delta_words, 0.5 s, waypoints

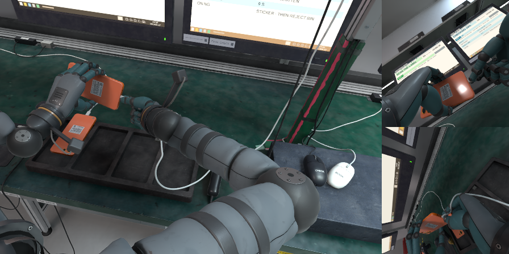R -139 407 553, -87 3 50, 39 67 64, 0, tips 10 51 121, 15 63 128, 6 45 63, -10 43 56, -22 42 51. L -213 404 583, 32 45 83, -18 89 -42, 70, tips 5 -5 123, 19 -89 125, 2 -91 125, -12 -93 121, -28 -85 109. Camera 1409, 5 66 75, 100 -8 0

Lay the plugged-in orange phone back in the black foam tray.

R right 13 up 2 near 8 tipaway 1 ccw 1 tipleft 1t512534477i511446467m500500500r500500500l501499500 L right 9 down 2 near 7 tipnear 1 cw 2 close 15t511467496i501519499m502511499r500506500
